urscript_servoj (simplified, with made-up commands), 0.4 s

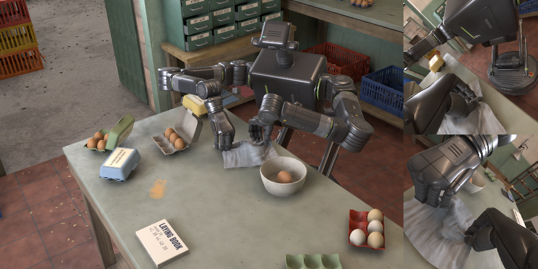R joints 122 39 -83 106 -88 65 -163, 553 -51 39, 0 0 -100, 60 80 0, 0, tips 14 36 125, 19 49 125, 4 49 126, -13 47 122, -28 49 109. L joints 109 28 -66 95 125 -97 -61, 456 54 40, 0 0 -100, 73 69 0, 0, tips 15 -37 124, 22 -50 125, 4 -48 125, -12 -47 122, -28 -49 109. Torso joints 74. Camera 1727 624 944, -71 -47 -53, -51 85 -8
right: servoj([2.1275, 0.6794, -1.4468, 1.8520, -1.5404, 1.1352, -2.8479])
right: rq_move(255)
right: set_thumb([0.014, 0.036, 0.125])
right: set_index([0.019, 0.049, 0.125])
right: set_middle([0.004, 0.049, 0.126])
right: set_ring([-0.013, 0.047, 0.122])
right: set_little([-0.028, 0.049, 0.109])
left: servoj([1.8991, 0.4932, -1.1513, 1.6602, 2.1731, -1.6949, -1.0643])
left: rq_move(255)
left: set_thumb([0.015, -0.037, 0.124])
left: set_index([0.022, -0.050, 0.125])
left: set_middle([0.004, -0.048, 0.125])
left: set_ring([-0.012, -0.047, 0.122])
left: set_little([-0.028, -0.049, 0.109])
set_torso([0.074])

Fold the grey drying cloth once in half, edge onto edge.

right: servoj([2.1336, 0.6769, -1.4418, 1.8478, -1.5317, 1.1434, -2.8492])
right: rq_move(254)
right: set_thumb([0.018, 0.061, 0.115])
right: set_index([0.019, 0.036, 0.119])
right: set_middle([0.005, 0.042, 0.122])
right: set_ring([-0.012, 0.047, 0.121])
left: servoj([1.9041, 0.4890, -1.1466, 1.6509, 2.1786, -1.7022, -1.0622])
left: set_thumb([0.018, -0.058, 0.115])
left: set_index([0.020, -0.038, 0.120])
left: set_middle([0.005, -0.042, 0.122])
